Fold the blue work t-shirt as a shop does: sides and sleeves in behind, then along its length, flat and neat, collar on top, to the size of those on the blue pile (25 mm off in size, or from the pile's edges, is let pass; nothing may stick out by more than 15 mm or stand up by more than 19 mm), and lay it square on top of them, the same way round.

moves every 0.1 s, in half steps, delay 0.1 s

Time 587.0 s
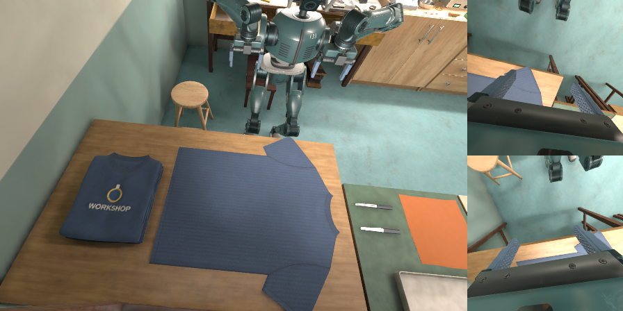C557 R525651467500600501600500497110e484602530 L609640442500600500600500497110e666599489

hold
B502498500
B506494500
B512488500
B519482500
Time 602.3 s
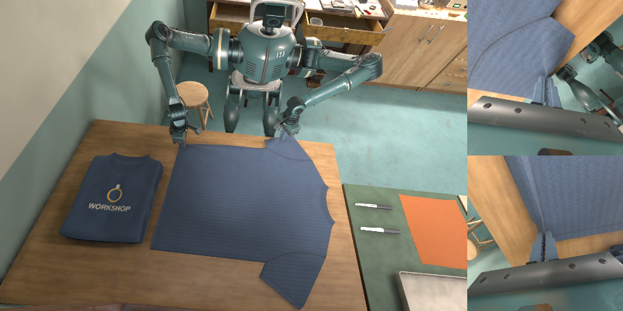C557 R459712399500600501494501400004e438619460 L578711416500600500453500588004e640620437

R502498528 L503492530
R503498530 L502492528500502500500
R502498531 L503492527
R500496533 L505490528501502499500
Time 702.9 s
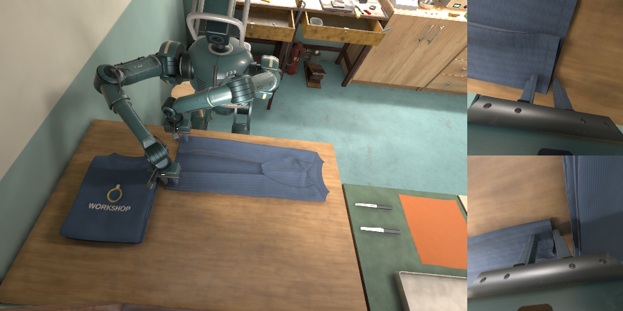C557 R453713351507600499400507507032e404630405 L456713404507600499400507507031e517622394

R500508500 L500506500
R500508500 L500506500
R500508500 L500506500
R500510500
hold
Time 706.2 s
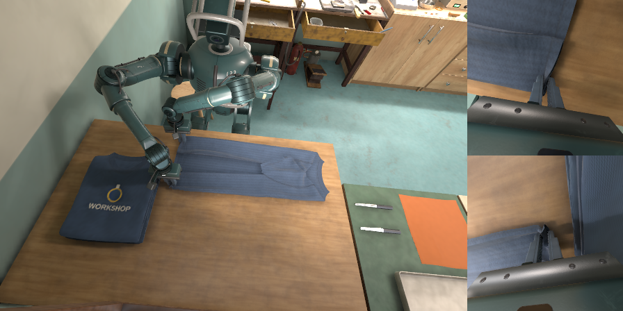C557 R453714350508600499401508507013e405631405 L456713404507600499400507507011e517622394

R500502500500500500497 L500502500500500500509
hold
hold
hold
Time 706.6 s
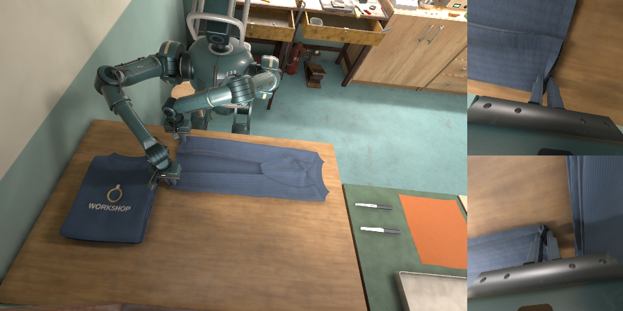C557 R453714350508600499401508507010e405631405 L456713404507600499400507507010e517622394

hold
hold
R499502501501500501495 L500502500500500500495
R499502501501500501495 L500502500500500500495
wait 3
R499502499500500500490 L500502500500500500490
hold
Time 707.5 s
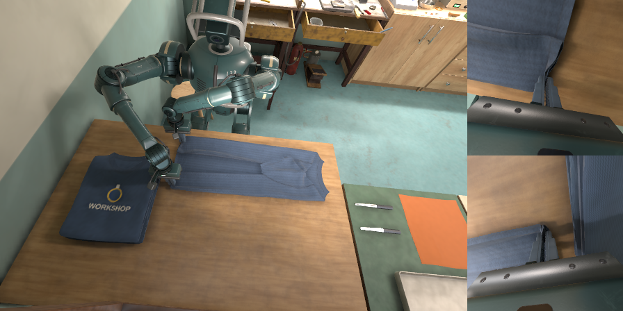C557 R453714351507600499400508506005e405631405 L456713404507600499400507507005e517622394

hold
hold
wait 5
R501496499499502501500 L503494500
R503488500500502503500 L504486499503500500500
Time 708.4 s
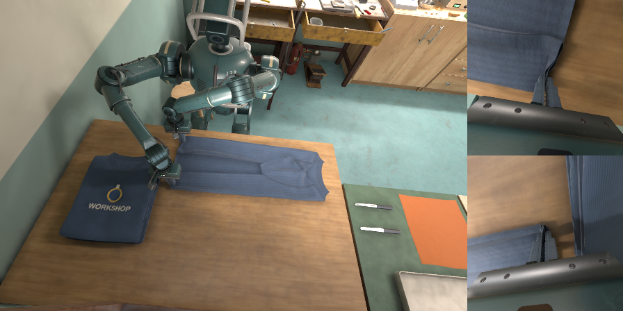C557 R453714350508600499401508506004e405631405 L456713404507600499400507507004e517622394

R506480500501502504500 L507480499
R510474499 L510476499501502501500
R510470499500500503500 L510472499500502503500
R510468499500502503500 L511468498
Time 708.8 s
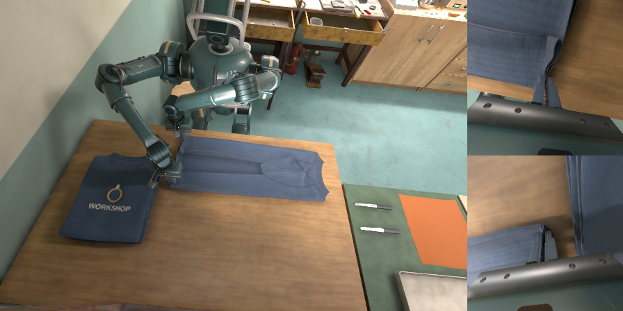C557 R454710350506600500400506508004e406629405 L458709404506600500400506508004e520619394

R513466499500502503500 L513466499500502503500
R514464498500502503500 L516466499501502504500
R516460499501502504500 L518462499
R516460499501502504500 L520462498500502503500
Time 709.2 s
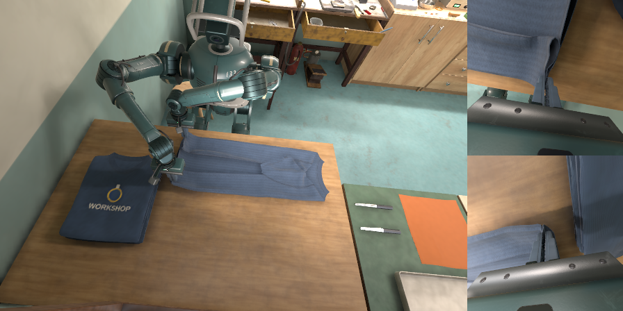C557 R457702350503600499400503509004e409625405 L461701404503600500400503509004e526615393

R517458498500502506500 L520460498500502503500
R518460499 L521460499501502504500
R521460499500502503500 L524460499
R520458498500502503500 L523460498500502503500
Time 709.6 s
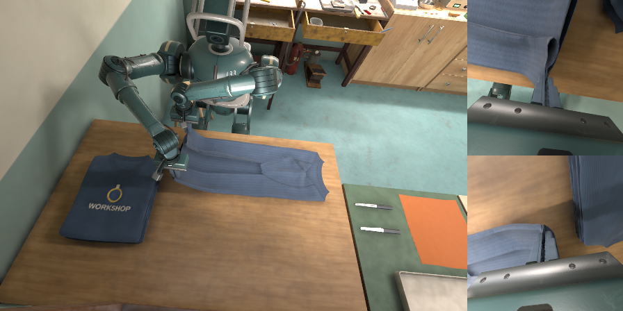C557 R461693350500600500401500510004e413621405 L466692404500600500401500510004e534611393

R521460499501502504500 L524460499500502503500
R523460498500502506500 L526460498501502504500
R523462498 L526462498
R521462499500502503500 L524464499500502503500
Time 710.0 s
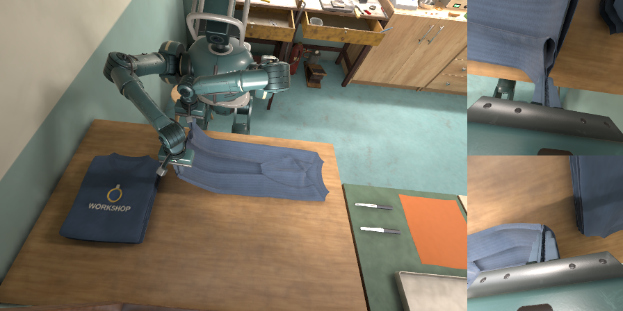C557 R466684349497600500401497512004e418617405 L471683403497600501401497511004e543607394

R518466499500502503500 L524466499500502503500
R520466498500502503500 L524468497500500503500
R520470498501500504500 L521472499500500503500
R518474499500500503500 L518476499500502503500
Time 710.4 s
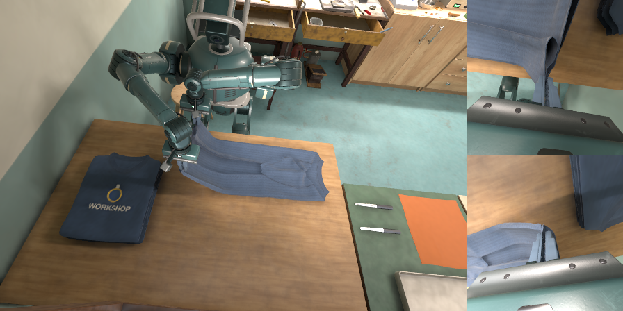C557 R470677349495600500401495513004e423615405 L476677403495600501401495512004e551605395

R514480500500502503500e521488505 L517478498
R511484500 L513482499
R507490499 L507490502
hold
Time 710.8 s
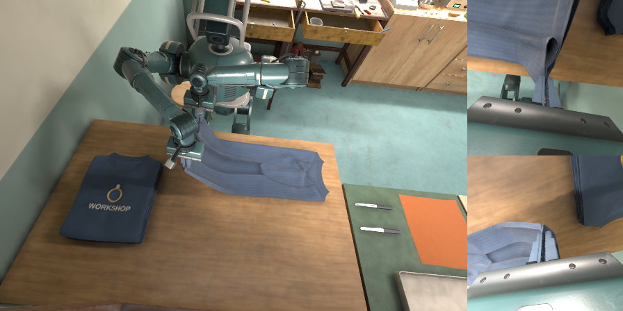C557 R473672349493600500401493513004e428613406 L480672403494600501401494513004e556604396

hold
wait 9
B500501500
B500504501
B499509501
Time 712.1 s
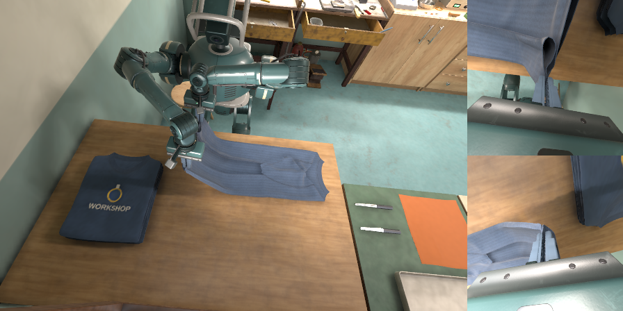C557 R473672349493600500401493513004e429613406 L480672403494600501401494513004e557603396

B499513502
L503500500 B499517503
B499521503
R500500500 B498525504
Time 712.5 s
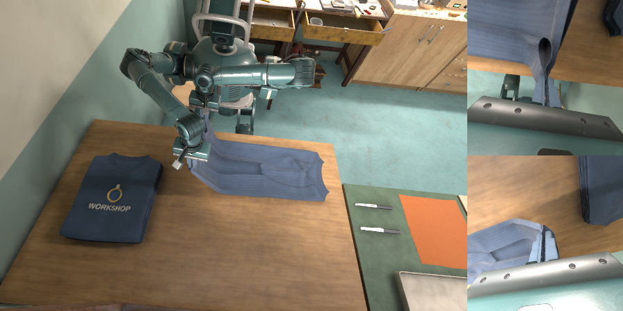C557 R479672348493600500401493513004e434613405 L486672402494600501401494512004e562603396

B498528504
B498531505
B498533505
B497535505
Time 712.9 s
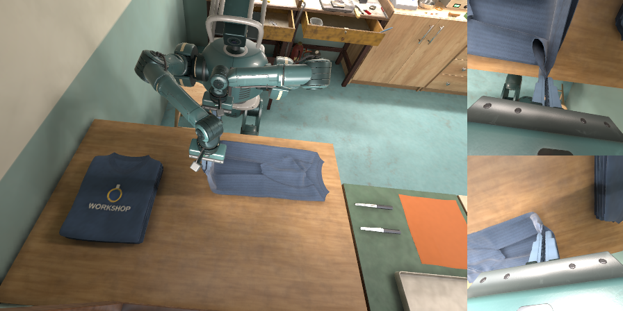C557 R493672347493600500401493512004e447613403 L498672401494600500401494511004e575603396

B497536505
B497537506
B498538506
B498538506
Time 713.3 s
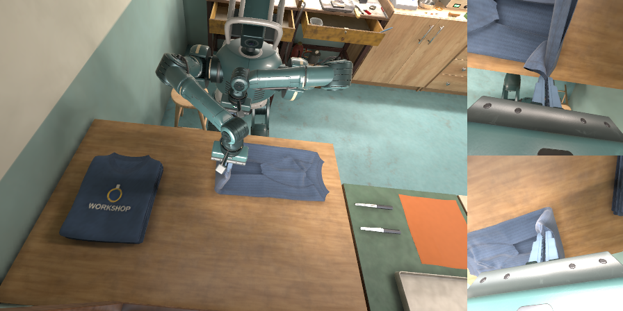C557 R511672346493600500401493510004e464613402 L515672401494600500401494509004e592603397

B498537505
B497536505
B497534505
B498532505
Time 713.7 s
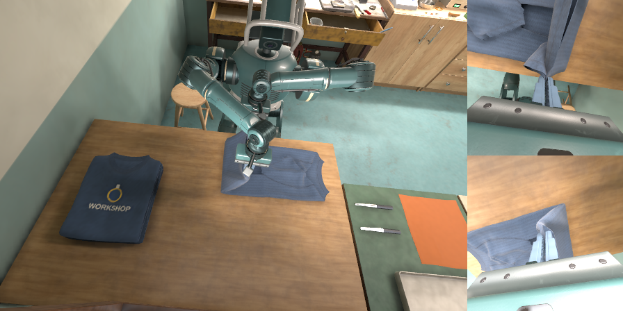C557 R527672345493600500401493509004e481613400 L531672400494600500401494508004e610603397

B498530505
B498527504
B498523504
B499520503
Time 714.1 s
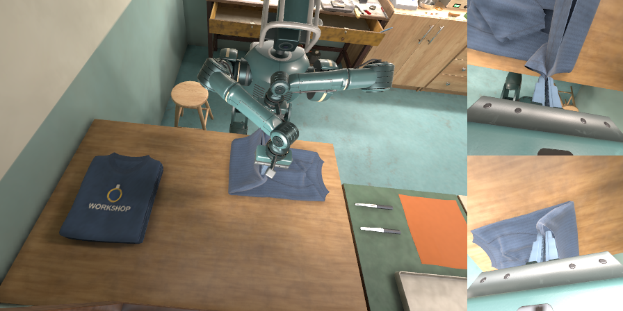C557 R544672345493600500400493507004e496613399 L548672399494600500400494506004e624603398

B499516502
B499512502
B499507501
B500503501
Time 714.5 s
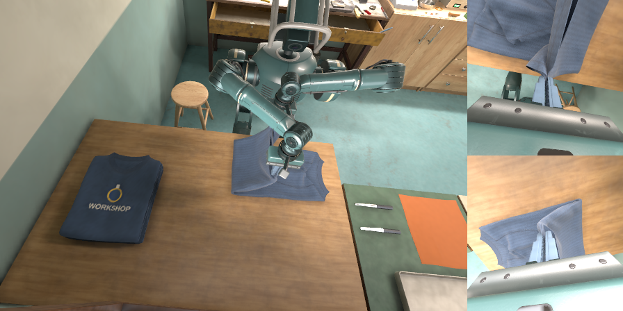C557 R553672345493600500400493506004e504613398 L555672399494600500400494506004e632603398

hold
hold
hold
hold
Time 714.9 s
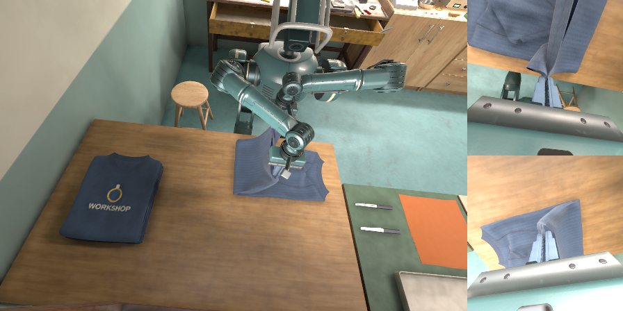C557 R554672345493600500400493506004e504613398 L556672399494600500400494505004e633603398

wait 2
R496500501 L497500500 B500500502
R490500501500502500500 L494500500500502500500 B500500504
R486500500500504500500 L493500501500504500500 B500500507
R483500499500504500500 L490500501500504500500 B499500509
R479500501500504500500 L487500501500504500500 B499501511
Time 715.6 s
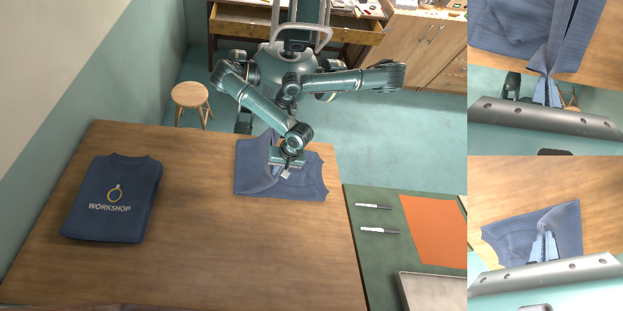C557 R553672345493600500400493506004e504612398 L556672399494600500400494506004e633604399

R474498502500504500500 L484500501500506500500 B499501513
R473498501500506500500 L484500501500506500500 B499501515
R469500502500508500500 L482500501500506500500 B499500516
R465500503499508501500 L479500504500508500500 B499500518
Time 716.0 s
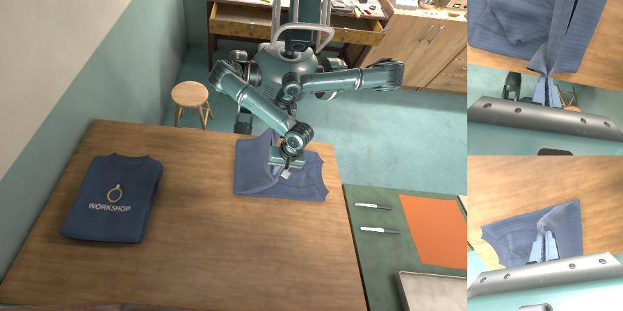C557 R553672345493600500400493506004e503612397 L556672399494600500400494506004e633604401

R460500502499508501500 L477500502500508500500 B499501519
R460500502501508501500 L477500502500508500500 B499501521
R460500502501508501500 L476500501501508501500 B499501522
R456500503500508500500 L474500502501510501500 B498501523
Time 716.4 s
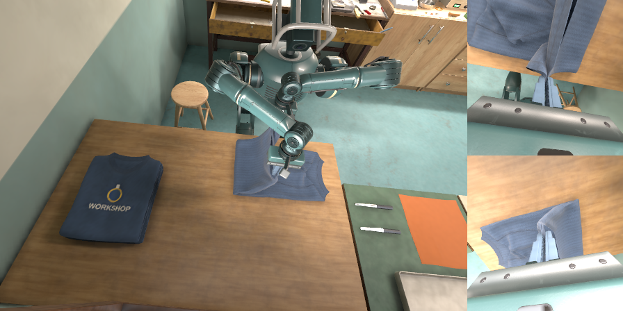C557 R553672345493600500400493507004e501611395 L556672399494600500400494506004e633605404

R456500503500510500500 L474500502500510500500 B498501523
R456498503500510500500 L473500503500510500500 B499501523
R456500503500510500500 L473500501499510501500 B499501523
R456500503500510500500 L474500502500508500500 B499501523
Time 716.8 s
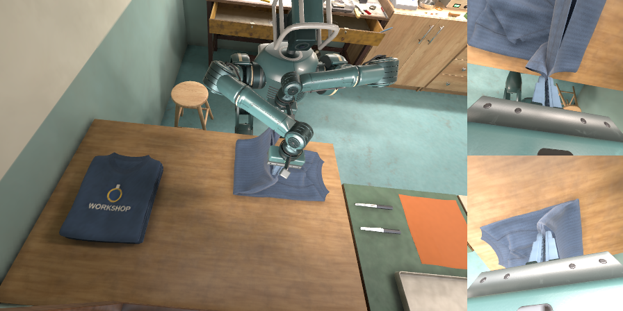C557 R553672345493600500400493507004e499610393 L556672399494600501400494506004e632606408

R456498503500510500500e470492515 L474498502500508500500 B498501523
R456500503501508501500 L474500502500510500500 B498501523
R459500503501508501500 L476500503500510500500 B499501522
R462500503500508500500 L477500502500508500500 B499500521
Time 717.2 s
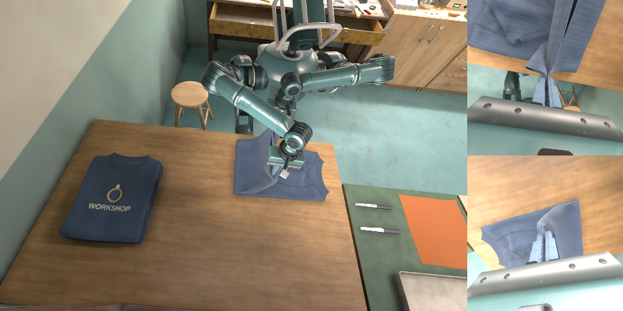C557 R553672345493600500400493507004e498609391 L556672399494600500400494506004e632607412

R463500502500508500500 L479500501500508500500 B499500519
R466500502499508501500 L480500502500508500500 B499501518
R469500502499506501500 L482500501500506500500 B499501516
R472500502500506500500 L484502501500506500500 B499501515
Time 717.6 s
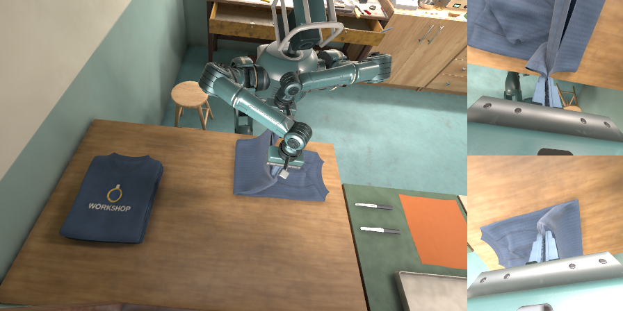C557 R552672345493600500400493507004e496609389 L556672399494600500400494506004e631608415

R474500502 L484500501 B499500513
R482500501500504500500 L487500501500504500500 B499500511
R484500501500504500500 L490500501 B499500509
R487500501 L493500501499502501500 B500501507
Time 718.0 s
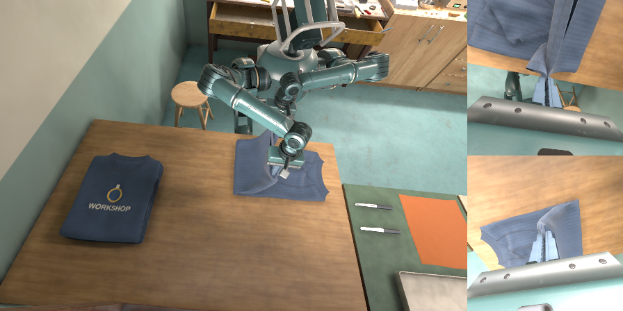C557 R553672345493600500400493506004e495610388 L555672399494600500400494506004e630608418

R492500500500502500500 L496500501499502501500 B500501504
hold
L500500500
hold
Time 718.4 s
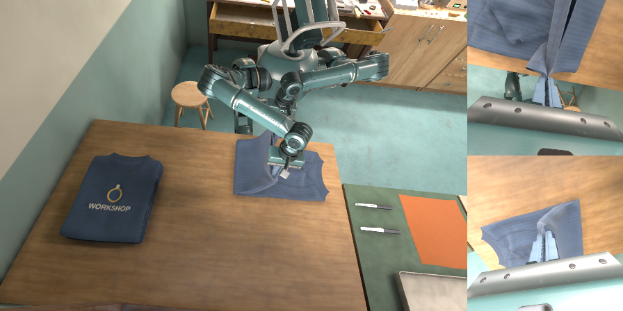C557 R553672345493600500400493507004e495610388 L556672399494600500400494506004e631608419

R500500500
hold
hold
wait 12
R513496499500500503500e510506490 L513496499501500501500
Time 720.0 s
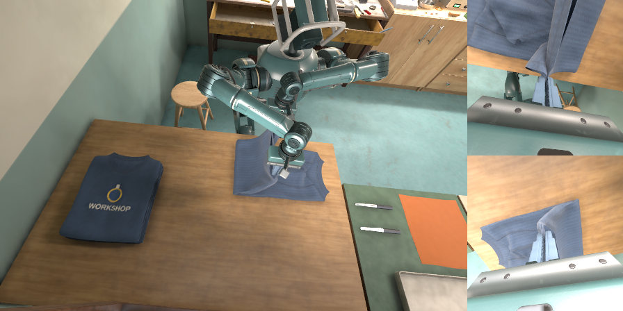C557 R553672345493600500400493507004e495610388 L556672399494600500400494506004e631608419

R526494498e522512482 L526494498500500503500
R533494497501500504500 L534494498501502504500
R531496498 L534494498501502504500
R531496498500500503500 L533496497501500504500
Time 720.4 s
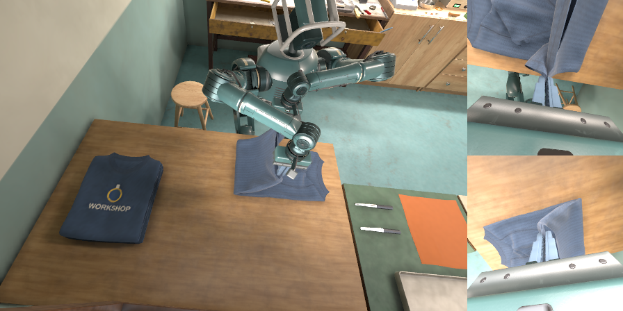C557 R558671344491600500401491507004e499612385 L561671399491600500401491507004e636608419

R531498498501500504500 L533498497500500503500
R534498498501500504500 L533498497500502503500
R533498497500502503500 L533498497501502504500
R531498498500502503500 L533498497501500504500
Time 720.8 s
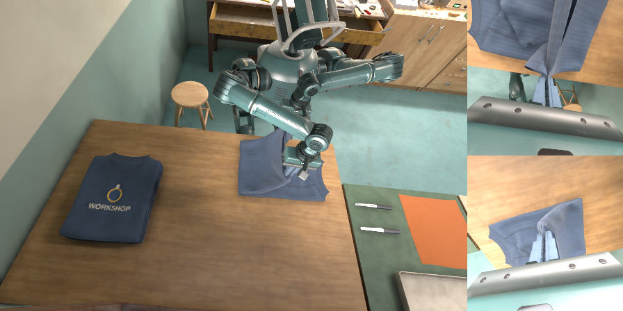C557 R564670344488599501401488507004e507611384 L567670398489599500401489507004e645609420

R531500498501500504500 L534500498500500503500
R534504498 L534504498
R535508497 L533508497
R535514497 L534514495
